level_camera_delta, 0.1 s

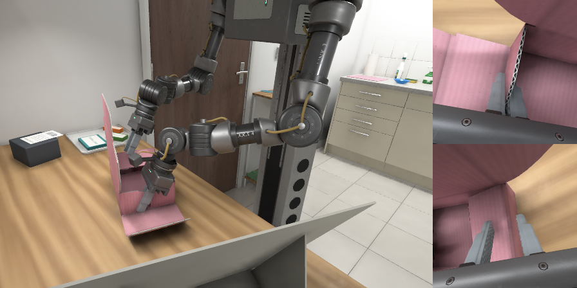R -271 378 783, -34 87 -36, -51 15 85, 33. L -180 450 580, -42 88 -21, -46 0 89, 3. Base. Camera 468, 2 40 92, 100 -6 0

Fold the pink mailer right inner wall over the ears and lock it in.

R503526494512507505497 L502513499500500499497 B500500500
